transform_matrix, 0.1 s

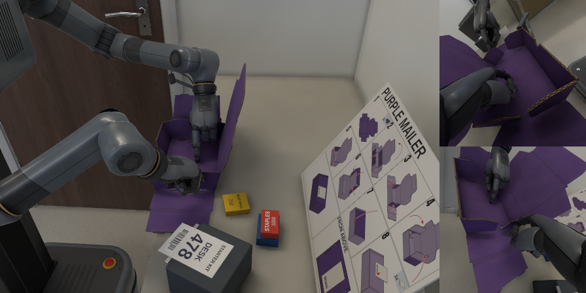R 501 -106 829, 2 2 -100, 72 69 3, 0, tips 35 77 95, 30 110 121, 6 41 65, -13 38 59. L 514 138 795, -1 5 -100, -16 99 5, 0, tips 35 -77 95, 30 -110 120, 6 -40 64, -13 -37 59. Base. Camera 647 -687 1394, -8 80 -59, 100 8 -2
right matrix: -0.691 0.722 0.022 0.501 0.722 0.691 0.023 -0.106 0.001 0.031 -1.000 0.829; gripper: 0.000; thumb: 0.035 0.077 0.095; index: 0.030 0.110 0.121; middle: 0.006 0.041 0.065; ring: -0.013 0.038 0.059
left matrix: -0.987 -0.159 -0.012 0.514 -0.159 0.986 0.053 0.138 0.003 0.054 -0.999 0.795; gripper: 0.000; thumb: 0.035 -0.077 0.095; index: 0.030 -0.110 0.120; middle: 0.006 -0.040 0.064; ring: -0.013 -0.037 0.059
base: 0.000 0.000 0.000

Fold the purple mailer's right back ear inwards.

right matrix: -0.763 0.646 0.011 0.511 0.646 0.763 0.026 -0.076 0.009 0.027 -1.000 0.822; thumb: 0.035 0.078 0.095; index: 0.029 0.111 0.120
left matrix: -0.986 -0.166 -0.026 0.512 -0.168 0.977 0.128 0.143 0.004 0.131 -0.991 0.778; index: 0.029 -0.097 0.124; ring: -0.013 -0.038 0.059
